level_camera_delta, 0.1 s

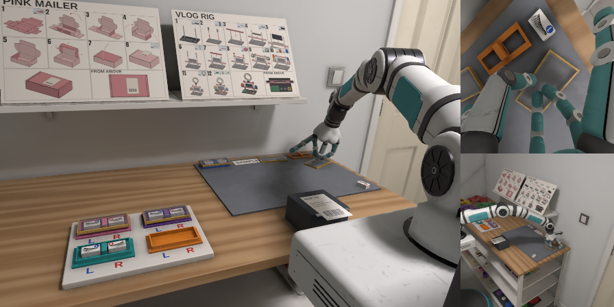R 374 410 1160, -12 95 30, 35 32 -88, 15, tips 0 -16 145, 101 -33 138, 9 12 145, -9 13 145, -107 -34 135. Base. Camera 453, 1 34 94, 100 -4 0

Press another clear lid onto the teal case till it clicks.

R501504499500500500499t500500500i500500500m500500499r500500500l500500500 B500500500
